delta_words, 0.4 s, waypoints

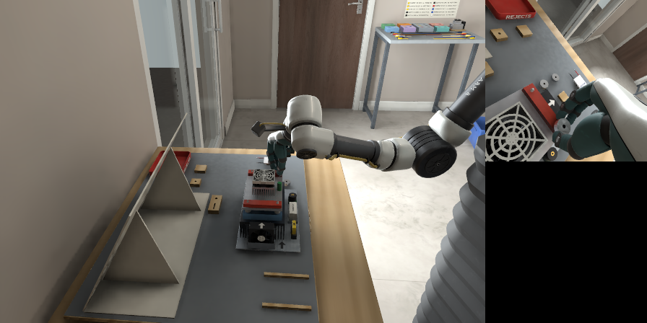R 84 514 809, 0 100 -1, -29 1 96, 15, tips 16 31 125, 24 61 125, 6 63 125, -10 40 64, -21 39 58. Base. Camera 1466, -1 52 85, 100 2 0

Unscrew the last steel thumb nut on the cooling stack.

R right 1 away 1 ccw 48 close 15t500516495i499493498m500495498r500500496l501501497 B500500500
